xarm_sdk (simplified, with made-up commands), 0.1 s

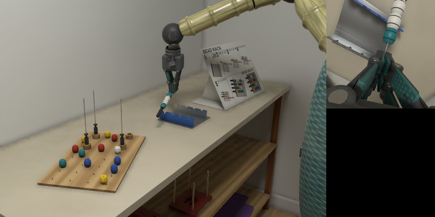R 785 -374 127, 2 -10 -100, 99 15 0, 1. Base. Camera 97 914 541, 47 -82 -33, -87 -50 1
arm.set_servo_cartesian([784.7, -374.1, 126.6, 179.9, 5.6, 98.8])
arm.set_gripper_position(8)
base.move(0.0, 0.0, 0.0)

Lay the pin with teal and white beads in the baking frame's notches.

arm.set_servo_cartesian([783.7, -403.4, 116.3, 179.6, -1.4, 94.0])
arm.set_gripper_position(0)
base.move(0.1, 0.0, 0.0)
